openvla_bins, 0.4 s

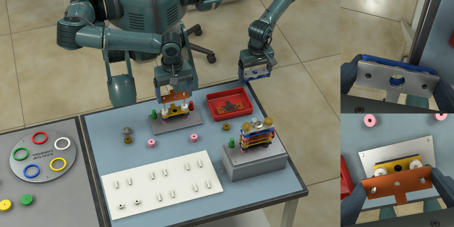R 14 -58 1851, 5 71 70, -96 23 -16, 93. L 304 -135 2045, 3 67 74, -96 22 -17, 93. Base. Camera 1454, -3 -67 -74

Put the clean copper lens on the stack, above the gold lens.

128 131 131 128 128 128 204 128 128 128 128 128 128 193 128 128 128
